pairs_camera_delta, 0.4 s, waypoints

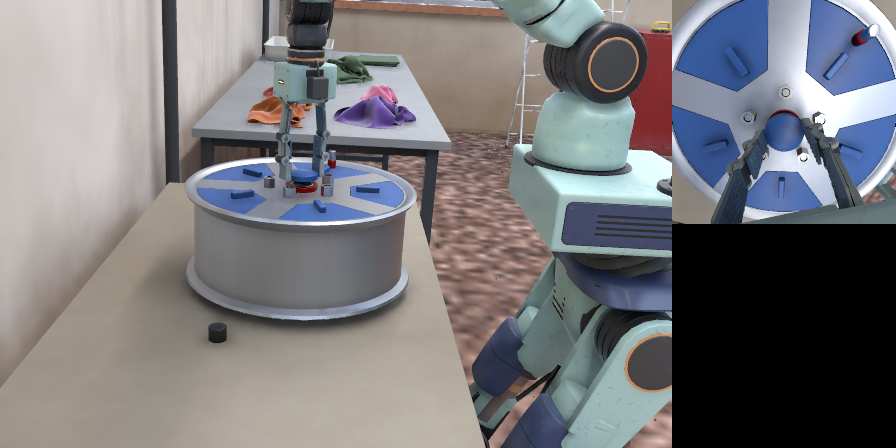R -61 -103 1344, -5 95 32, 82 -15 55, 55. Base. Camera 567, 5 -94 -33

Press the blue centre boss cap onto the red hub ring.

position x=-1 y=+14 z=+5 rotation rx=+0.3 ry=+0.0 rz=+0.3 grip=-10
